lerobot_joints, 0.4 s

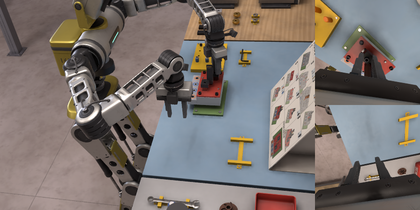R joints 97 64 -80 112 -81 104 -41, 395 -280 1079, 0 0 -100, 100 0 0, 40. L joints 96 23 -95 85 -84 88 -88, 482 73 1002, 0 0 -100, 49 -87 0, 22. Torso joints 439. Base. Camera 670 -1291 2017, -24 72 -65, 97 22 -12
{"right_j1.pos": 96.8, "right_j2.pos": 63.5, "right_j3.pos": -79.6, "right_j4.pos": 111.7, "right_j5.pos": -80.8, "right_j6.pos": 104.1, "right_j7.pos": -40.7, "right_grip.pos": 37, "left_j1.pos": 96.3, "left_j2.pos": 22.6, "left_j3.pos": -95.4, "left_j4.pos": 85.4, "left_j5.pos": -83.9, "left_j6.pos": 87.8, "left_j7.pos": -88.0, "left_grip.pos": 20, "t1.pos": 438.6, "forward.pos": 0.0, "left.pos": 0.0, "turn_left.pos": 0.0}

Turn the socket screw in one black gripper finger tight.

{"right_j1.pos": 96.8, "right_j2.pos": 63.5, "right_j3.pos": -79.6, "right_j4.pos": 111.7, "right_j5.pos": -80.9, "right_j6.pos": 104.0, "right_j7.pos": -40.7, "right_grip.pos": 37, "left_j1.pos": 97.1, "left_j2.pos": 23.4, "left_j3.pos": -96.4, "left_j4.pos": 87.0, "left_j5.pos": -83.4, "left_j6.pos": 87.0, "left_j7.pos": -31.9, "left_grip.pos": 16, "t1.pos": 439.1, "forward.pos": 0.0, "left.pos": 0.0, "turn_left.pos": 0.0}
